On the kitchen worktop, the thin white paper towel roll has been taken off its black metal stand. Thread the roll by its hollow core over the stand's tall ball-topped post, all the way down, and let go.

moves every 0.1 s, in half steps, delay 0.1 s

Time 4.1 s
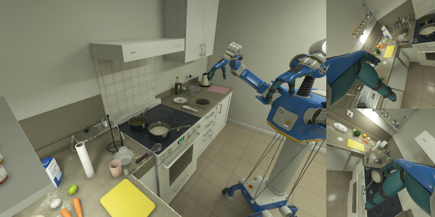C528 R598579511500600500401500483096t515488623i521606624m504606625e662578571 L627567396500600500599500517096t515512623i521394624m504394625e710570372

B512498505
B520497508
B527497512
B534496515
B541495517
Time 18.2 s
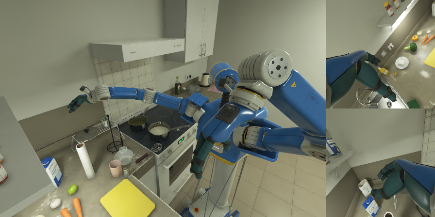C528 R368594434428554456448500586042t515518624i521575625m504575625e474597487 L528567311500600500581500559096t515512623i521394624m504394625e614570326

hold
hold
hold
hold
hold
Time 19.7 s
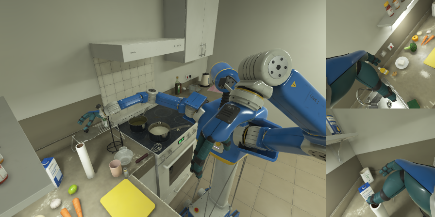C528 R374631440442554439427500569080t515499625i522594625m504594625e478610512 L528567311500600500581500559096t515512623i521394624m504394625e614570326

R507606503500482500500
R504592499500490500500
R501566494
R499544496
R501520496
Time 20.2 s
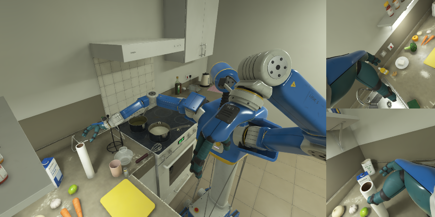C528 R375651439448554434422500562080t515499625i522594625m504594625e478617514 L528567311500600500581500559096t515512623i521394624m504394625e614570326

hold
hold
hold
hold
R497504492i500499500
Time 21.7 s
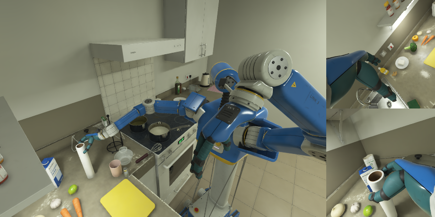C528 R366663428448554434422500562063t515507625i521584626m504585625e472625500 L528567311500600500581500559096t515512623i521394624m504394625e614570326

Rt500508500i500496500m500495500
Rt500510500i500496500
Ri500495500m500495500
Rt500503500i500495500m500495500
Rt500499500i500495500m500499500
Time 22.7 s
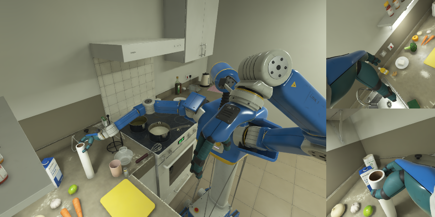C528 R366663428448554434422500562045t515518624i521578625m504579625e472625500 L528567311500600500581500559096t515512623i521394624m504394625e614570326

hold
Rt500509499i500493500
hold
hold
R504480501t500510498i500494499m500495499
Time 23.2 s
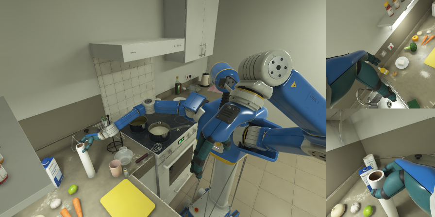C528 R366663428448554434422500562042t515519624i521575625m504576625e472625500 L528567311500600500581500559096t515512623i521394624m504394625e614570326

R504460501t500509499
R504432501t500506500i500496500m500497500
R504410499500502500500t500504500i500498500m500498500
R504390499500508500500t500503500i500499500
R506378497500516500500t500502500i499500500m500499500
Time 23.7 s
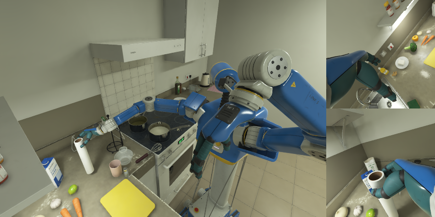C528 R366648428446554435423500564041t515519624i521574625m504576625e473618500 L528567311500600500581500559096t515512623i521394624m504394625e614570326

R506374497500520500500t500501500
R506372497500522500500
R506372499500522500500
R508372501500524500500t500501500i501500500m500499500
R509372507500524500500
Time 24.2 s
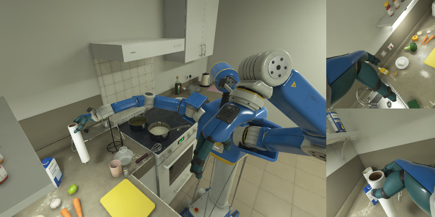C528 R366618429436554445435500576042t515519625i521575626m504576625e472608494 L528567311500600500581500559096t515512623i521394624m504394625e614570326

R510374511500522500500
R513376520500522500500t501501500
R517380530500522500500
R522384547500524502500
R526394559500524502500
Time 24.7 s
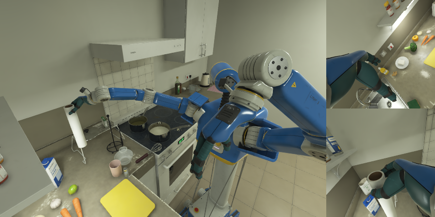C528 R368593433428554456449501586043t516518625i521575626m504576626e473598486 L528567311500600500581500559096t515512623i521394624m504394625e614570326

R531406576500524502500
R535422588500522500500t499501500
R539442601500522500500
R540460609500522500500
R543478615500522500500
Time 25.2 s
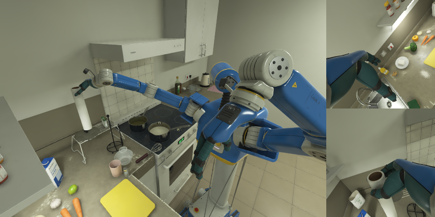C528 R376574456421554472467500595043t515517625i521575626m504576626e478589493 L528567311500600500581500559096t515512623i521394624m504394625e614570326

R543490615500522500500
R543496615500522500500
R540498609500518500500
R536498599500512500500
R532498584500508498500
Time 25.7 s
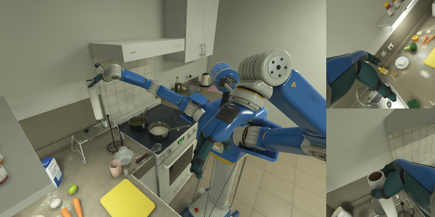C528 R384573480417554484481500598044t515517625i521575626m504576626e482590508 L528567311500600500581500559096t515512623i521394624m504394625e614570326

R527496567
R523496555
R519496543
R516496536
R512496526
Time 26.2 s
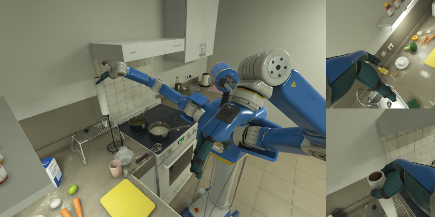C528 R389573495417554486484501599044t515517625i521575626m504576626e488591520 L528567311500600500581500559096t515512623i521394624m504394625e613570326

R511496520
hold
hold
hold
R504508499
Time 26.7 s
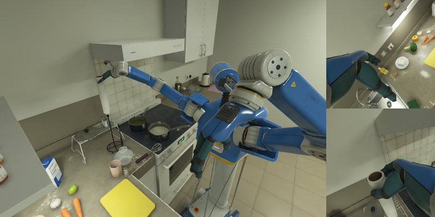C528 R390573498417554486484501599044t515517625i521575626m504576626e490591523 L528567312500600500581500559096t515512623i521394624m504394625e613570326

R504518497
R504528499
R504528499
R504530501
R504532499
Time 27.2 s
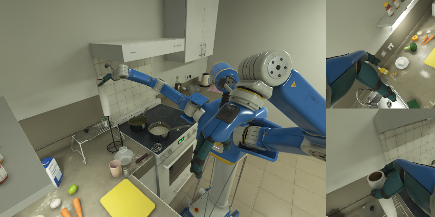C528 R390579498417554486484501599044t515517625i521575626m504576626e492593525 L528567311500600500581500559096t515512623i521394624m504394625e613570326

R504542499
R504554499
R504576499
R504596499
R504610499
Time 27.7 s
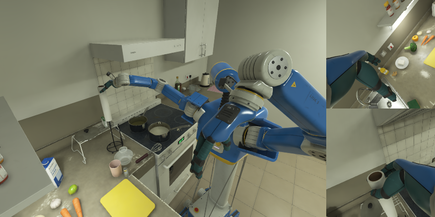C528 R390593498417554486484500599044t515517625i521575626m504576626e494595529 L528567311500600500581500559096t515512623i521394624m504394625e613570326

R504616499
R504616499
R504618499
R504616499
R504616499
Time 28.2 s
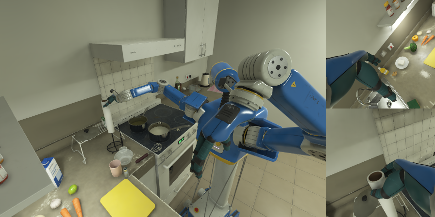C528 R390624498417554486484501599044t515517625i521575626m504576626e497599534 L528567311500600500581500559096t515512623i521394624m504394625e613570326

R504614499
R504610499e482516489
R504600497e482514487
R504582497
R504562499
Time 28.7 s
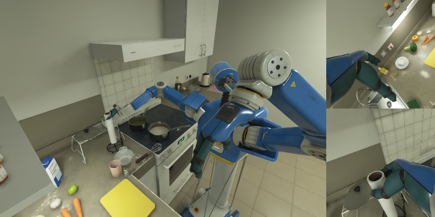C528 R390649498417554486484501599044t515517625i521575626m504576626e494603532 L528567311500600500581500559096t515512623i521394624m504394625e613570326

R504546499
R504530501
R504522499
R504510499
hold
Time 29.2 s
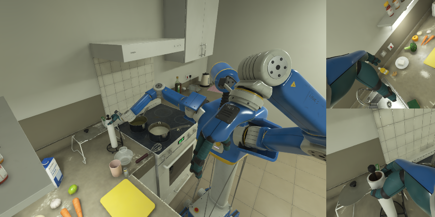C528 R390658498417555486484501599044t515517625i521575626m504576626e492605531 L528567312500600500581500559096t515512623i521394624m504394625e613570326

hold
Rt500501500m500499500
Rm500499500
Rt500499500i500501500m500501500
Rt500497500i500504500m500503500
Rt500495500i500506500m500506500
Rt500493500i500507500m500507500
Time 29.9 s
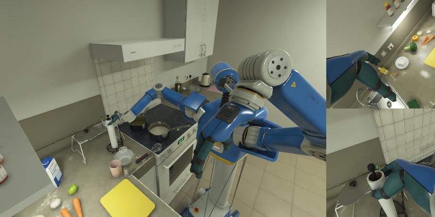C528 R390658498417555486484501599050t515514625i522579626m504579626e492605531 L528567311500600500581500559096t515512623i521394624m504394625e613570326

Rt500495500m500505500
Rm500502500
R504496501t500494500i500506500m500505500
R516492501m500505500
R531488505t500494500i500506500m500507500
R554482507t500493499i500507499m500507499
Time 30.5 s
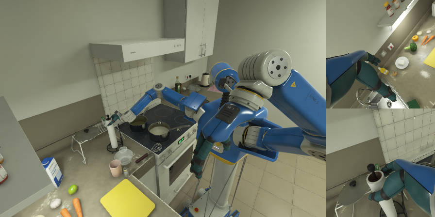C528 R392658498417555486484501599068t515505625i522588626m504588626e493604532 L528567311500600500581500559096t515512623i521394624m504394625e613570326

R573480510t500493499i500507499m500507499
R591476513t500493500i500507500m500507500
R602472516t500495500
R598474514
R583476511
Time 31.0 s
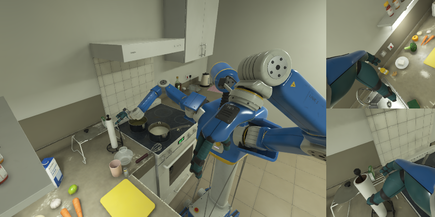C528 R408654501417554486484501599086t515496625i522598625m504597625e503600539 L528567312500600500581500559096t515512623i521394624m504394625e613570326

R560484508502500500500
R541488505
R523494502
hold
hold
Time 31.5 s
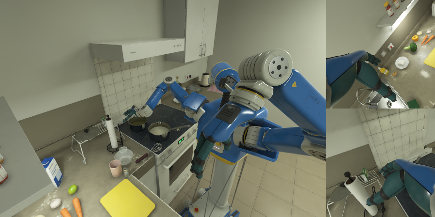C528 R421650503417554487484500599087t515496625i522598625m504598626e512596544 L528567311500600500581500559096t515512623i521394624m504394625e613570326

hold
hold
hold
hold
hold
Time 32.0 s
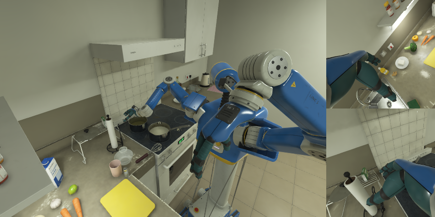C528 R421651503417555487484500599087t515496625i522598625m504598626e512596544 L528567311500600500581500559096t515512623i521394624m504394625e613570326

hold
hold
